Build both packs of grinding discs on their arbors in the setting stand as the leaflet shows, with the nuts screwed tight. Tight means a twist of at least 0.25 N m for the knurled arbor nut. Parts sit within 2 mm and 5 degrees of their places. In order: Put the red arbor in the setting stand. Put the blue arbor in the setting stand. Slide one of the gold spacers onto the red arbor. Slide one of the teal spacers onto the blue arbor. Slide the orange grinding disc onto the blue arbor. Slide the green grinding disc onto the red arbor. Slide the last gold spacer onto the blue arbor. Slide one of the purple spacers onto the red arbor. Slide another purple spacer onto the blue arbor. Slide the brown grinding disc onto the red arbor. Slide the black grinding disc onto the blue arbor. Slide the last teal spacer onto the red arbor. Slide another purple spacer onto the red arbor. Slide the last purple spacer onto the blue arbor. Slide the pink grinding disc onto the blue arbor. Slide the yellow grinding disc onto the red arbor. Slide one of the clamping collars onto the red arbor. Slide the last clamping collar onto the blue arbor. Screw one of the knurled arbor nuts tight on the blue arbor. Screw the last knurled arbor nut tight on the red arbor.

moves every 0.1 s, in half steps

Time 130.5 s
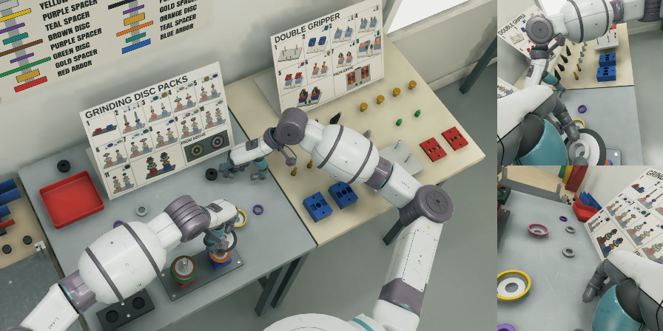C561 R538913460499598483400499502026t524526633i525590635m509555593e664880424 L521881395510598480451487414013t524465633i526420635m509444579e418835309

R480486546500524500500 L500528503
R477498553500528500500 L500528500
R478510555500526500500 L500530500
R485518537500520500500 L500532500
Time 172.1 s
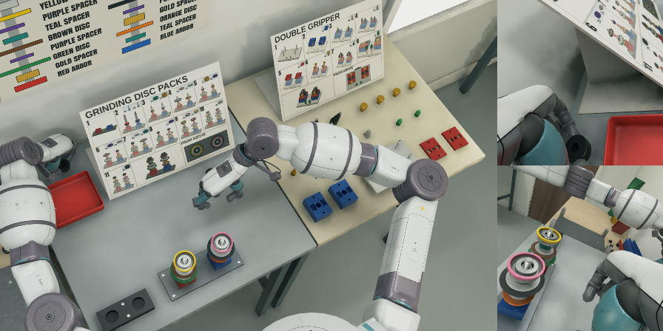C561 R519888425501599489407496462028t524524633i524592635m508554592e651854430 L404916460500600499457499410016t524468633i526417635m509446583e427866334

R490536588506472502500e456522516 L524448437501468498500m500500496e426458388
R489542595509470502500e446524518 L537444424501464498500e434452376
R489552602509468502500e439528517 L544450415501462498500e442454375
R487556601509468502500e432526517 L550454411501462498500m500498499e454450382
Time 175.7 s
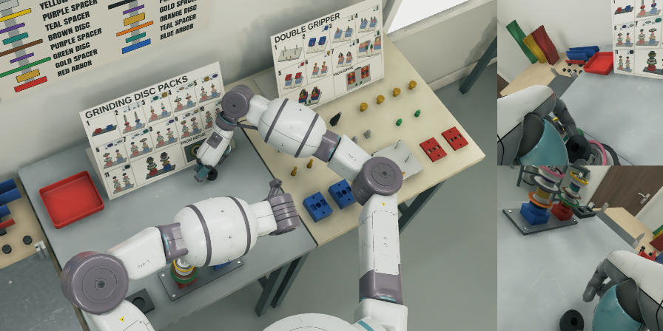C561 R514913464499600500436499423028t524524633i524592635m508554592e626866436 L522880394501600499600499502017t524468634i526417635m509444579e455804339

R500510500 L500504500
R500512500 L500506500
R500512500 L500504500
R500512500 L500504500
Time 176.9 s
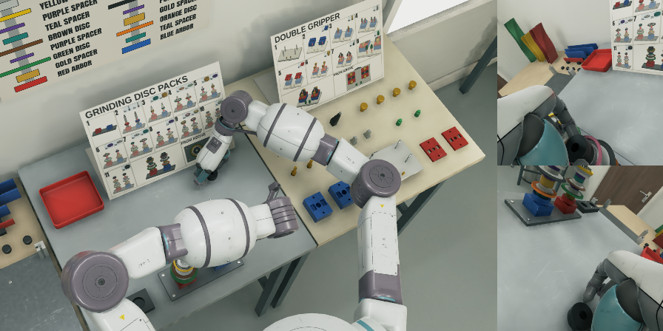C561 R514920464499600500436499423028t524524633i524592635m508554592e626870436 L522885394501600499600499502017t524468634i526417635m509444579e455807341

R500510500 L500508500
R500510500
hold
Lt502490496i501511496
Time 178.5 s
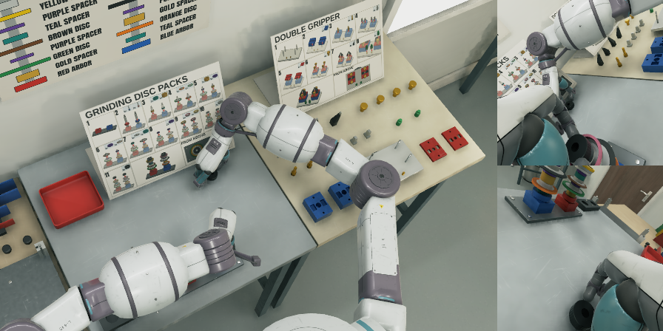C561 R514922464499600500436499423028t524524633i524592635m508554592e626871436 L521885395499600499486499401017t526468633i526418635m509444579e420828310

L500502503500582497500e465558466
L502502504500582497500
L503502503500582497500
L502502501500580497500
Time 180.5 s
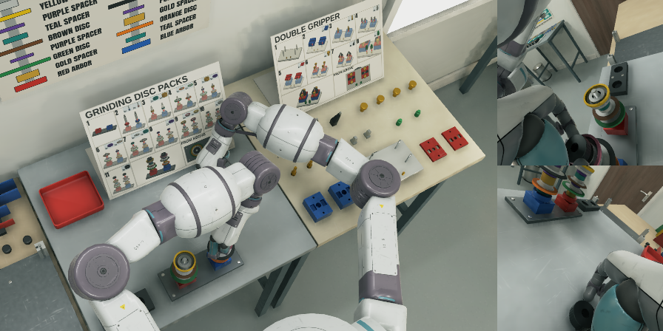C561 R514922464499600500436499423028t524524633i524592635m508554592e626870436 L523885394502600499549500587017t524468633i526418635m509444579e454822349

L497502497500564503500e532438490
L498502499502526501500
hold
hold
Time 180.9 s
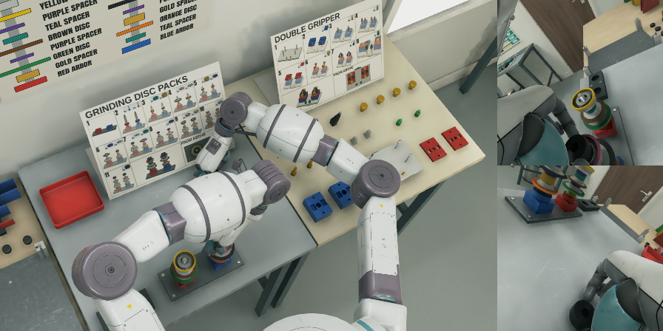C561 R514922464499600500436499423028t524524633i524592635m508554592e626870436 L523885394501600499565500576017t525468633i526418635m509444579e458814348

L500500500500500500500
hold
hold
hold
L500500500
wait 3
Lt501484495i503517493
L500502500t500492497i501508497
L500502500502498501500t500500499i500501500
Lt500501500i500499500
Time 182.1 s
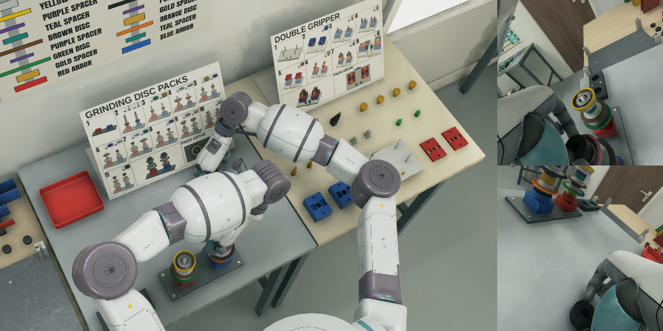C561 R514922464499600500436499423028t524524633i524592635m508554592e626870436 L523885394501600499565500576018t524468633i526417635m509444579e458814348

L500502500500492500500
L500504500500454500500t500501500e497500497
L499504502500412500500t500502500i500499500e489494488
L499502504500390500500t500506500i499495500m500500501e477494478
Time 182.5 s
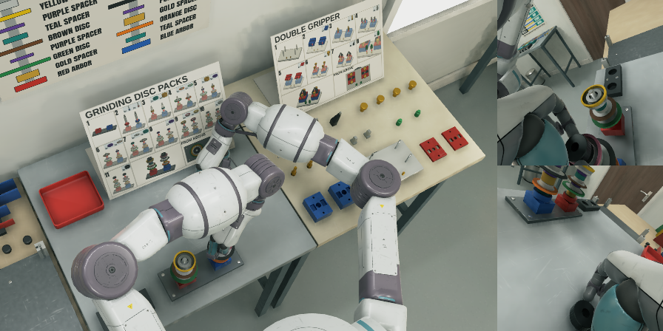C561 R514922464499600500436499423028t524524633i524592635m508554592e626870436 L523885394500600499547500588020t524470634i526415635m509444579e458813347

L499500504500384500500t501508501i499492500m500501506e463496467
L497500503498382499500t500505500m500502509e435530462
L497498503500382497500t500500499i500498500m500502509e404582460
L496500505501382496500m500500507e388610450
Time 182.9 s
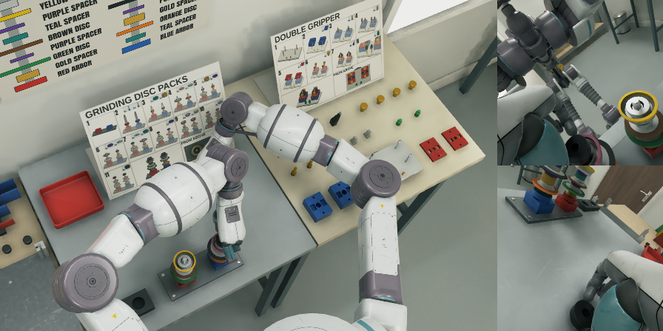C561 R514922464499600500436499423028t524524633i524592635m508554592e626870436 L523885395499600499457500590029t524477634i525408635m509446588e446819341

L495500503501382496500m500500505
L494500501500382497500e418512404
L497496500501384498500e434472391
L498496499503384497500e451450387
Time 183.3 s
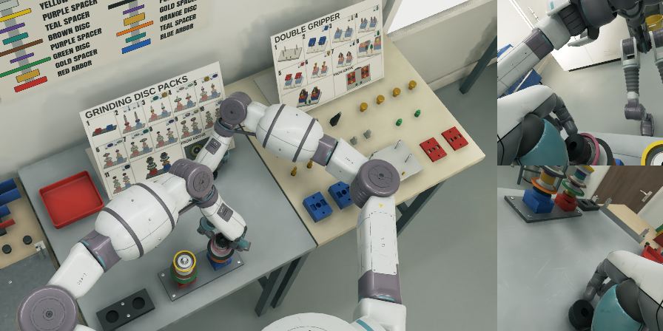C561 R514922464499600500436499423028t524524633i524592635m508554592e626870436 L522886396499600498404499529027t524475633i525409635m509446592e429824324

L497498500503386497500
L496500499503398497500e487424399
L496498499504414498500
L497498497504422498500e530400426
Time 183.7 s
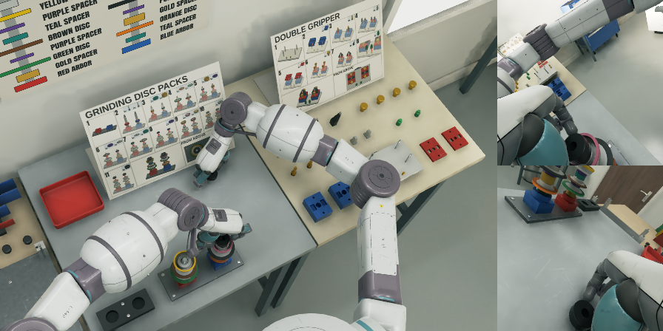C561 R514922464499600500436499423028t524524633i524592635m508554592e626870436 L522886396500600497407499464027t524475633i525409635m509446592e427809305

L500498497504432498500e527422445
L500498497503442500500e511464465
L497500497502446501500e495496481
L497502500502448501500e495500488
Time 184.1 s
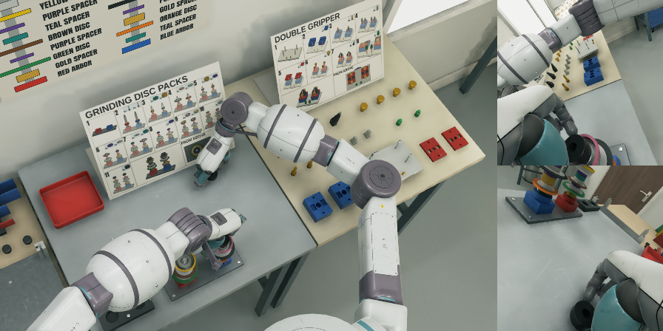C561 R514922464499600500436499423028t524524633i524592635m508554592e626870436 L521885395501600498437499422027t524475633i525409635m509446592e430799297

L498500499502446501500e499496494
L501498498503442503500e506494502
L501498498503440503500e512490510
L500498500502438501500e513494521
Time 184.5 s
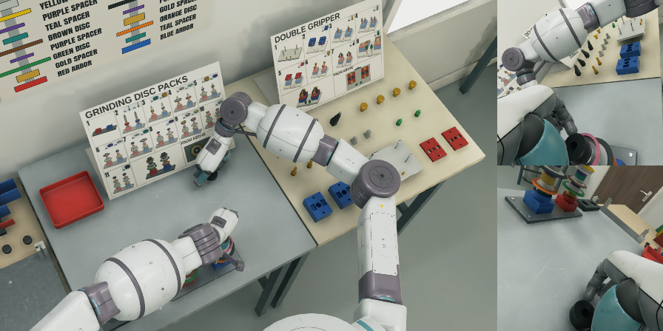C561 R514922464499600500436499423028t524524633i524592635m508554592e626870436 L521885395501600498473499404027t524475633i525409635m509446592e431799297

L500498500502428501500e511508543
L501500498502416501500e513524570
L501500498500406503500e521536595
L503500500500398503500e536544617
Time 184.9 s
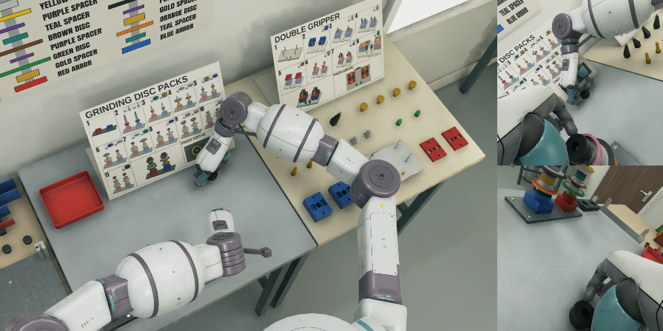C561 R514922464499600500436499423028t524524633i524592635m508554592e626870436 L521885395503600499531498405027t524475633i525409635m509446592e433803309

L503502500499392504500e564516617
L504502498499388504500
L505500497498384506500e605458589
L505498497496384505500e604462578
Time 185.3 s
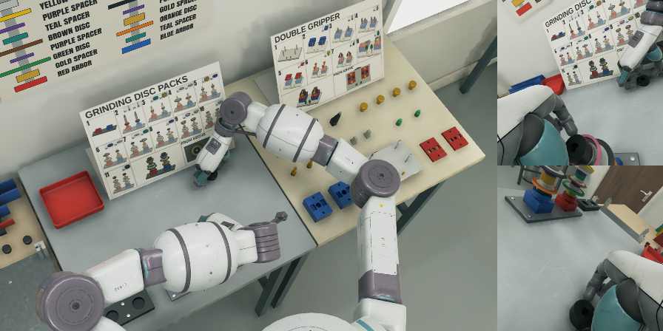C561 R514922464499600500436499423028t524524633i524592635m508554592e626870436 L521886394503600500590497456027t524475633i525409635m509446592e447803330

L506498499496398505500
L503500500496438505500
hold
hold
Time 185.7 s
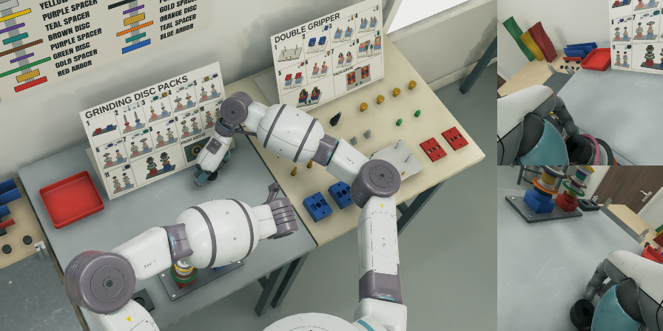C561 R514922464499600500436499423028t524524633i524592635m508554592e626870436 L522885394501600500600499502027t524475633i525409635m509446592e458800338

hold
hold
hold
L500502503
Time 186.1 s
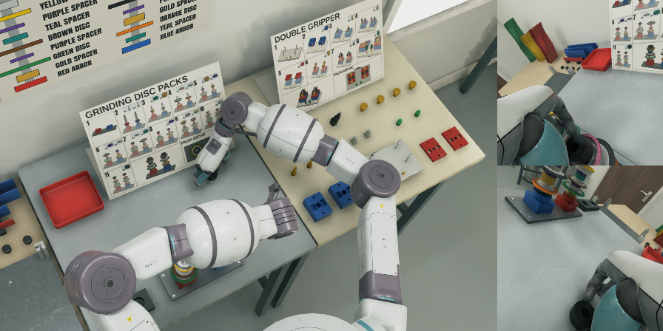C561 R514922464499600500436499423028t524524633i524592635m508554592e626870436 L522885394501600499600499502027t524475633i525409635m509446592e458800338

hold
hold
hold
Lt500498500i500503500
L500502500500502500500t500495500i501505500
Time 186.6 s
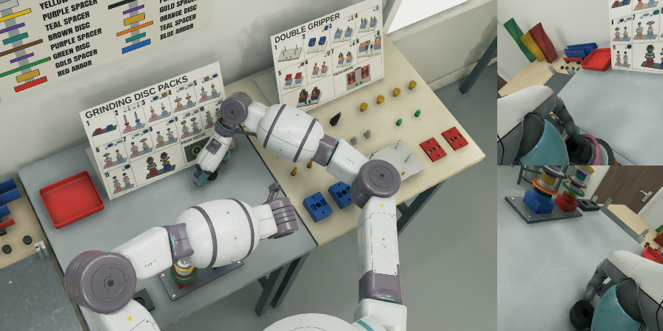C561 R514922464499600500436499423028t524524633i524592635m508554592e626870436 L522885394501600499600499502026t524474633i525410635m509446592e459800338

Li501505500
Lt500496500i501505500
Li500505500
Lt500498500i500502500
Lt500499500i500503499
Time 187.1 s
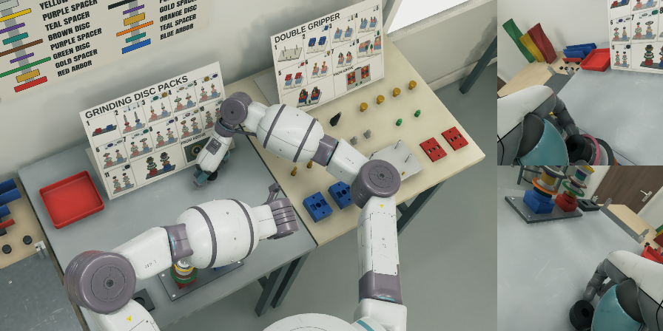C561 R514922464499600500436499423028t524524633i524592635m508554592e626870436 L522886394501600499600499501019t524470633i526415636m509446592e458800338

L500500500500508500500t500493497i501509496m500500497
L497500500500546500500t501486495i502515493m500501496e471502476
L497500500501586498500t501485495i503516493
L497498500501610498500t501483495i503518493m500500496e414526435
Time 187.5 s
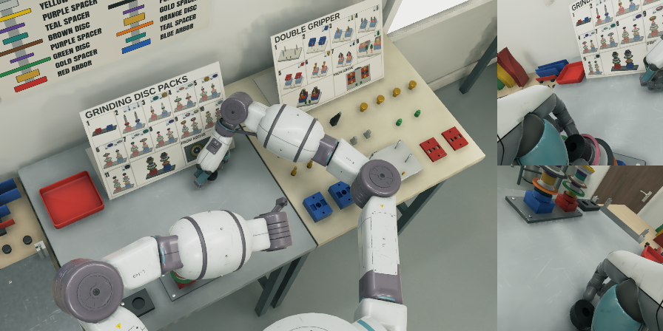C561 R514922464499600500436499423028t524524633i524592635m508554592e626870436 L522886395501600498596499471016t524468632i526417634m509447589e453801334

L497498500501616498500m500500496
L499498502501614498500t502483494m500500496e395552417
L497498503503610497500m500500496
L499498502503604497500e404574416
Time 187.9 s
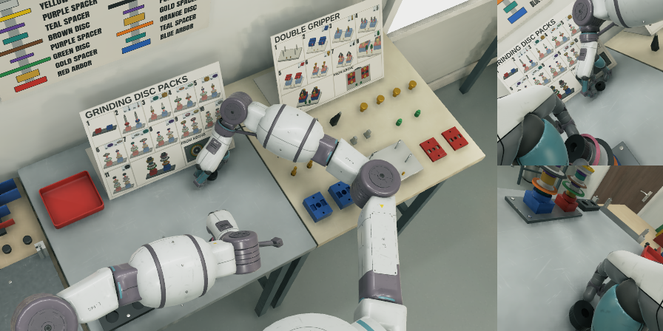C561 R514922464499600500436499423028t524524633i524592635m508554592e626870436 L521886395499600498536498407015t524468633i526417635m509446583e433811319

L499498502503598497500m500500496
L500498503501592496500e436568437
L499498504501586496500
L500498503501580496500m500498498
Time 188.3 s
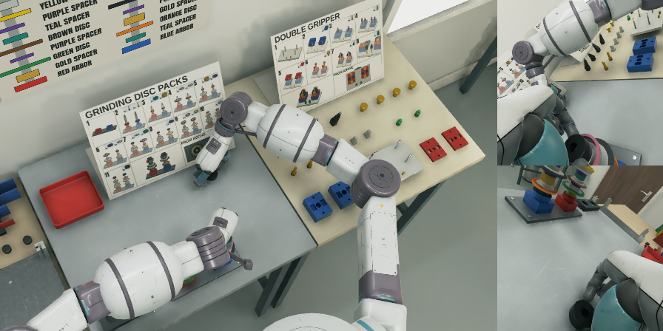C561 R514922464499600500436499423028t524524633i524592635m508554592e626870436 L521886395499600499472499404015t525468633i526417635m509446580e420825307

L500498503501578496500
L500498503500576497500e481556498
L502498504500576497500
L503498503498578496500
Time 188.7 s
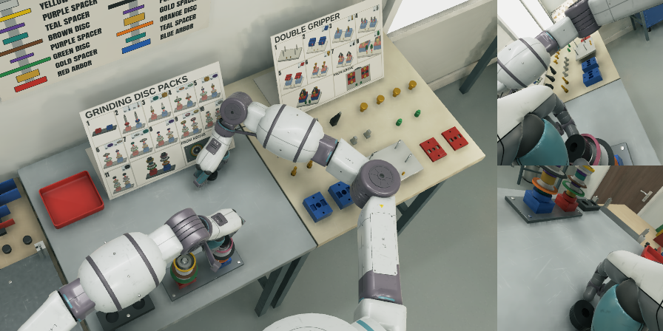C561 R514922464499600500436499423028t524524633i524592635m508554592e626870436 L521886396499600500431500428016t525468633i526417635m509444579e416837306

L503498503497584497500
L503500503498586499500e514560558
L503500503498594499500
L504498501497602500500e543550592
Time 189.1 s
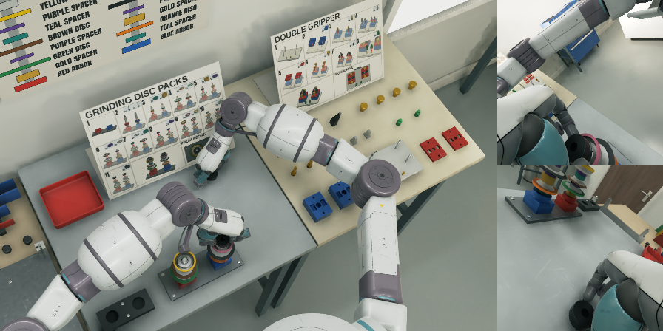C561 R514922464499600500436499423028t524524633i524592635m508554592e626870436 L522886396501600501400501491016t525468633i526417635m509444579e418850317

L504500501497610500500e557542604
L506498499497614500500e567524604
L504498498496618502500
L504500498497618503500e584510603
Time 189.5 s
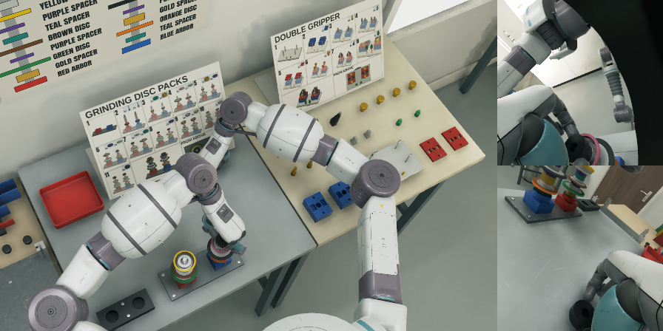C561 R514922464499600500436499423028t524524633i524592635m508554592e626870436 L523886396502600500426501567016t525468633i526417635m509444579e430857337

L504500498499618504500e581468584
L503498497499618504500e574402558
L503498497499612504500e570368537
L501498496499604504500e569364523
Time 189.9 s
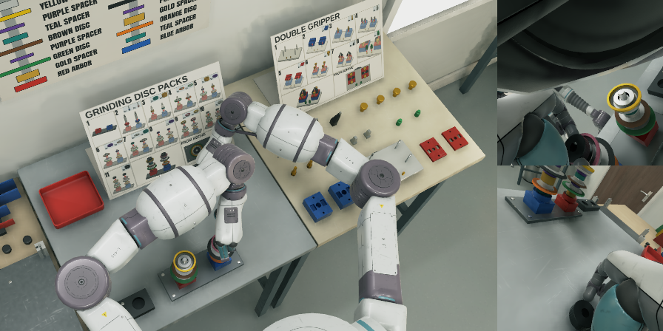C561 R514922464499600500436499423028t524524633i524592635m508554592e626870436 L523886395503600500497500600016t525468633i526417635m509444579e444843349

L500498497499600504500e567360506
L500498497502602504500e568360493
L500498497502598504500e557386487
L498498499500564503500e532436490
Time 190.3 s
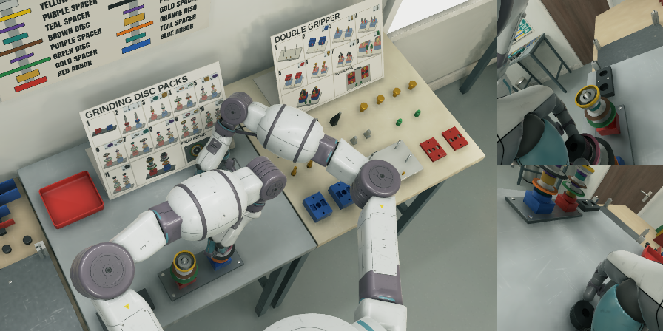C561 R514922464499600500436499423028t524524633i524592635m508554592e626870436 L523886394502600499561500579016t525468633i526417635m509444579e456817349

L498498499500526503500
hold
hold
hold
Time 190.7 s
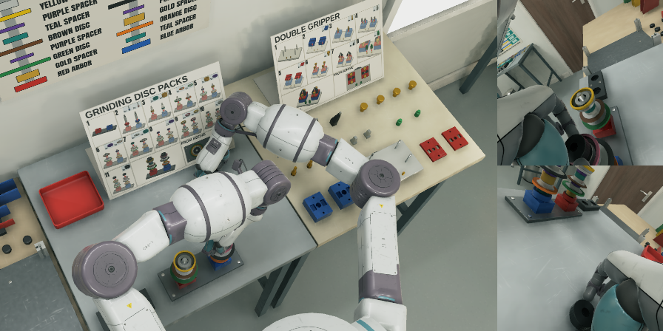C561 R514922464499600500436499423028t524524633i524592635m508554592e626870436 L523886394501600499565500576016t525468633i526417635m509444579e458814348

L500500500500500500500
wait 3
Lt500484493
Lt500491497i502510496
Lt500499500i500501500
L500500500500498500500t500501500i500499500
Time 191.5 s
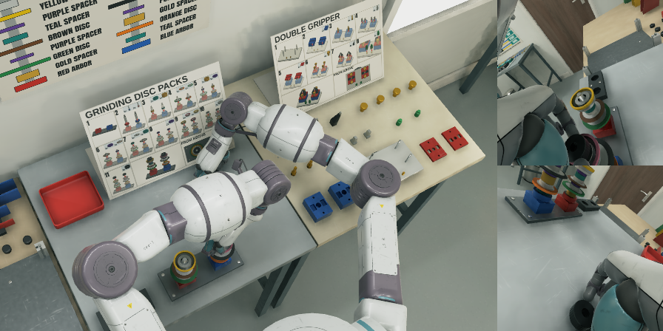C561 R514922464499600500436499423028t524524633i524592635m508554592e626870436 L523886395501600499565500576018t525468633i525416636m509444579e458814349

hold
L500500500500478500500t500501499
L500500500500438500500t500501500i500500499e495496493
L502502501500402500500t500505501i499496500e486490483
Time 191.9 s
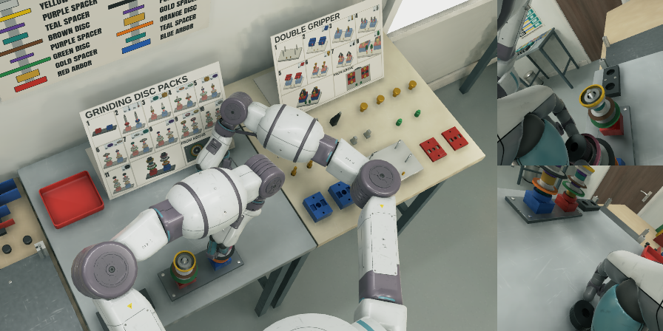C561 R514922464499600500436499423028t524524633i524592635m508554592e626870436 L523886394501600499549501587020t525470633i525415635m509444579e458814348

L500500503500386500500t500508500i499492500m500501506e473490473
L497500503498384499500t500508500i499493500m500500507
L497500503500384497500t500502500i500497500m500500507e420556462
L497500503500404497500t499498500i500501500m500500507e414578466
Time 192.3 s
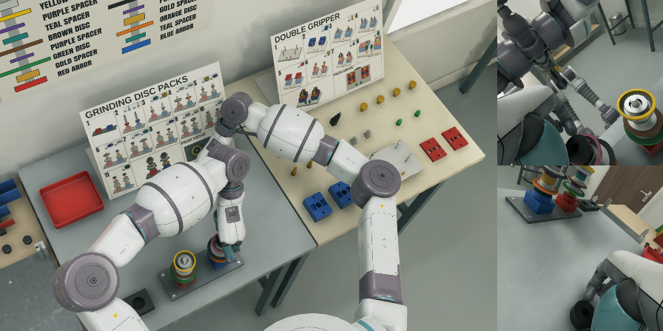C561 R514922464499600500436499423028t524524633i524592635m508554592e626870436 L523886395500600499461500592030t525477634i525408635m509445586e449817342

L496500502498446496500m500500506
Lm500501505
Lm500500503
hold
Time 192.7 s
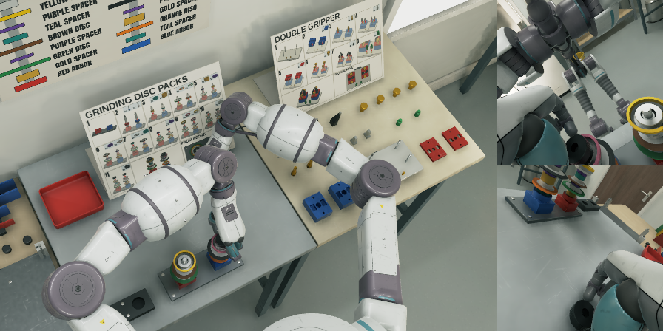C561 R514922464499600500436499423028t524524633i524592635m508554592e626870436 L523885395501600499448502586027t524475633i525409635m509446592e442823339

hold
L497502500500500500500
L496502499
L496502499
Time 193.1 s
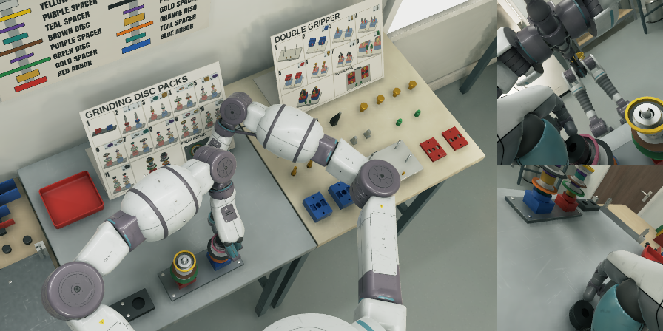C561 R514922464499600500436499423028t524524633i524592635m508554592e626870436 L522886395501600499448502586027t524475633i525409635m509445593e442823339

hold
hold
L500498500500502500500t500499500i500501500
L503496500t500495500i500504500
L503496500i501505500
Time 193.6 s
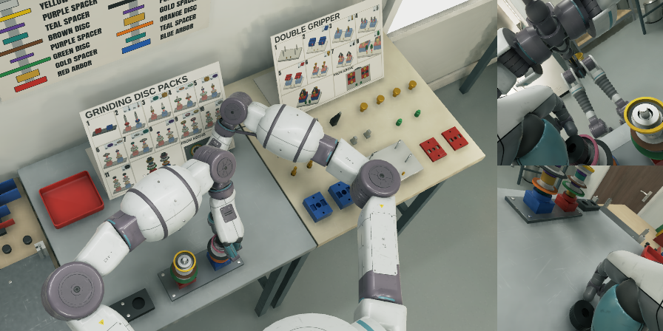C561 R514922464499600500436499423028t524524633i524592635m508554592e626870436 L522885395501600499449502586025t524474633i525410635m509445593e442823339

Lt501495500i501505500
Lt500497500i500505500
Lt500502500i500505500
Li500501500
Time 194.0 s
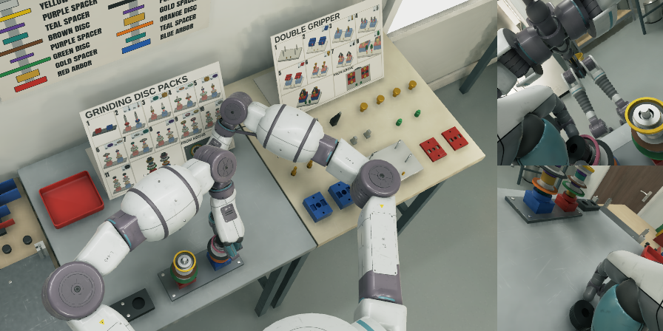C561 R514922464499600500436499423028t524524633i524592635m508554592e626870436 L523885395501600499449502586019t524471634i525416636m509445593e442823339

Lt501495498i501506498m500500498
Lt501487496i502512495m500501496
L499500502503504500500t502482494i503516492
L500500500501518498500m500500496
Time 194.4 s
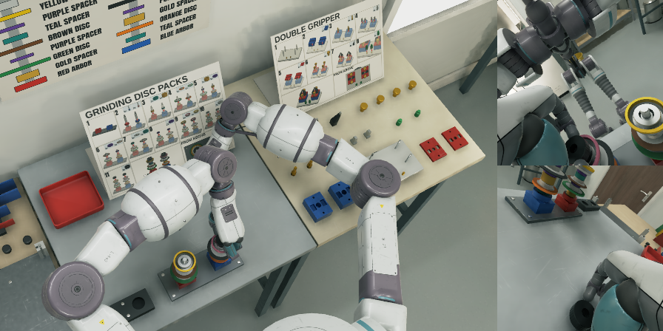C561 R514922464499600500436499423028t524524633i524592635m508554592e626870436 L523885395501600499450501587016t524469633i526418635m509446589e442823339

L498498499500532500500t501483494i503518492m500500496
L501498498500542500500i503517493m500500496e524506527
L501498498500546500500m500500496
L501498498499546502500m500500496e528498526
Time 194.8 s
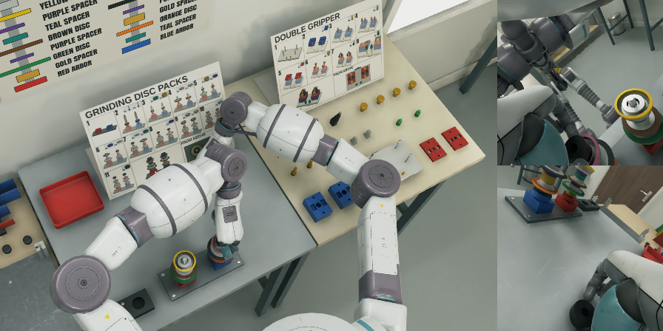C561 R514922464499600500436499423028t524524633i524592635m508554592e626870436 L523885395502600499475501597016t524468633i526418635m509446584e445825344

L500500497500546503500
L501498498502546501500i503518492m500500496
L500498497502544501500e520498516
L500500497502544501500
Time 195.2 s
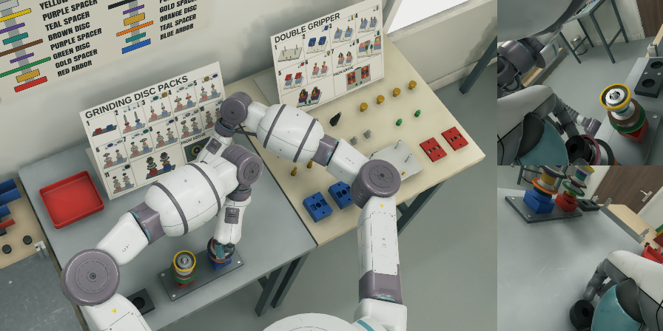C561 R514922464499600500436499423028t524524633i524592635m508554592e626870436 L523885395502600499508501600016t524468633i526418635m509446580e450826348

L500498497502546501500m500498499e518494512
L500498497500546500500e521480507
L500500497499546502500e524458499
L500498497500546503500e527450496
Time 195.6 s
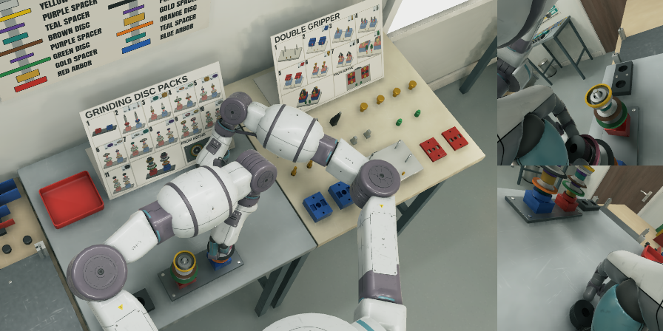C561 R514922464499600500436499423028t524524633i524592635m508554592e626870436 L522885395502600499540501592017t524468633i526418635m509444579e454822349

L500498497502542501500e521458494
L498498499502526501500
L498498499502510501500
hold
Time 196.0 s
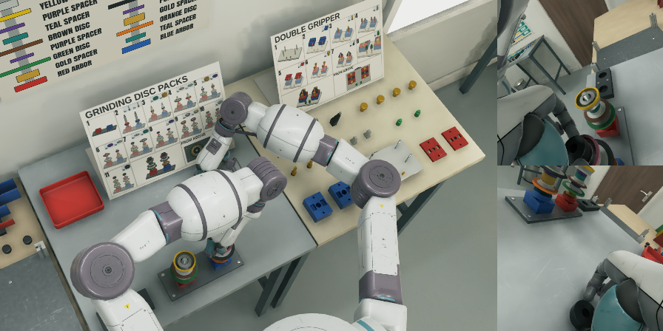C561 R514922464499600500436499423028t524524633i524592635m508554592e626870436 L522885394501600499557500582017t524468633i526418635m509444579e457817349

hold
Lt501487496i502514495
L500500500500498500500t500496499i501505499
Lt500501500i500501500
L500500500500492500500i500500499e503496500
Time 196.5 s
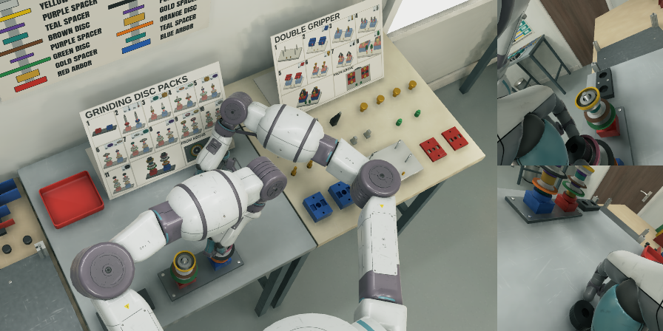C561 R514922464499600500436499423028t524524633i524592635m508554592e626870436 L522885394501600499556500583019t524469634i525416636m509444579e457817349

L500500500500456500500t500501499i500500499e496490492
L502502501500414500500t500501499i500499499e486490483
L500500503498392499500t500503500i499497500e470496473
L499500502500386497500t500507500i499492500m500501504
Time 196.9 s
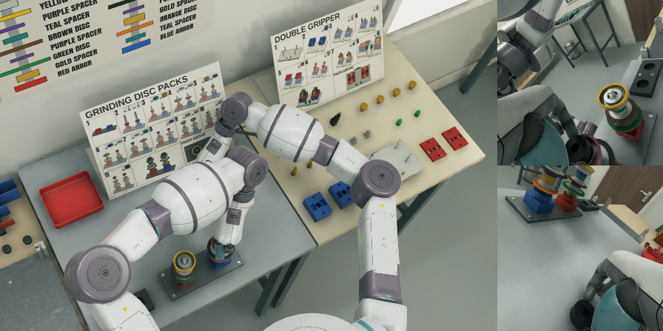C561 R514922464499600500436499423028t524524633i524592635m508554592e626870436 L523885395500600499500501600023t524472633i525414635m509444579e454815346

L497500503501384498500t501507500m500502508e422550459
L497498503500384497500t500503500i499496500m500502509e402590456
L495500503498384496500t500499500m500501509e398594442
L495500503500384497500i500501500m500500506
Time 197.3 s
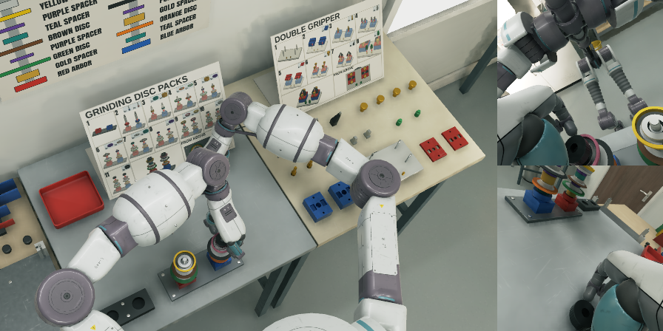C561 R514922464499600500436499423028t524524633i524592635m508554592e626870436 L522885396499600499434500575029t524477633i524408635m509446589e438828337

L496498502500386497500t500498500
L498496499503386497500m500499502e437476394
L497498497503384497500e449450383
L496498499503388497500e469428387
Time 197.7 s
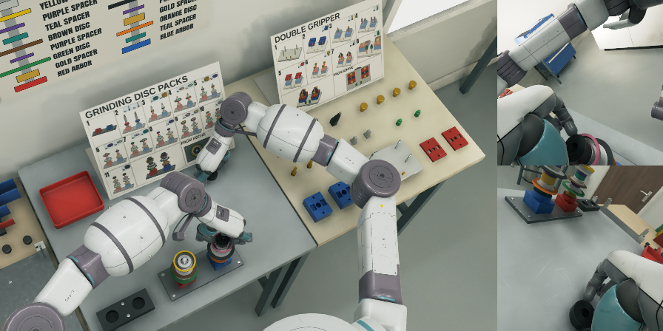C561 R514922464499600500436499423028t524524633i524592635m508554592e626870436 L522885396499600498400499492027t524475633i525409635m509445593e426823317

L496498499504400495500
L497498497504414498500e510412418
L500498497504424498500e533396431
L500498497503434500500e535412448
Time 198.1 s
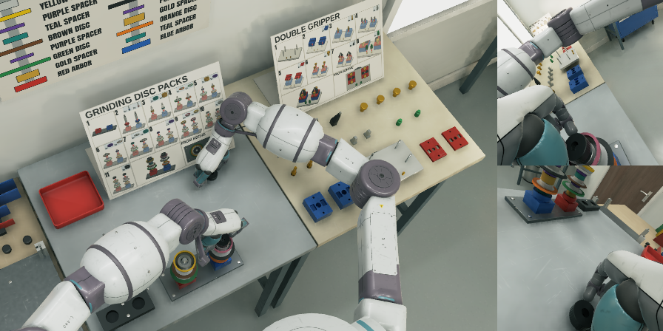C561 R514922464499600500436499423028t524524633i524592635m508554592e626870436 L521885396501600498423499437027t524475633i525409635m509445593e428804301

L500498497503442500500e517456467
L497500497503446500500e501490480
L496500499503446500500e499498489
L498500499502444501500e501496498
